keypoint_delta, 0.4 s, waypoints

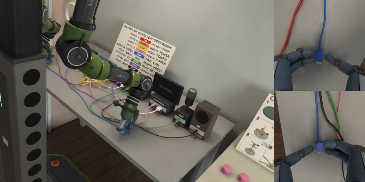R 82 735 889, 2 100 2, 49 -2 87, 25, tips 0 -22 129, 12 20 130, -12 20 130. L -449 735 1409, 2 100 2, -66 3 -75, 25, tips 0 22 129, 12 -21 131, -12 -20 131. Base. Camera 742, 9 50 86, 98 -18 0

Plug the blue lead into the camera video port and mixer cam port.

R498509500498500498502499507t500500500i500501500m500501500 L502510499500499499499499500t500500500i500499500m500500500 B500500500
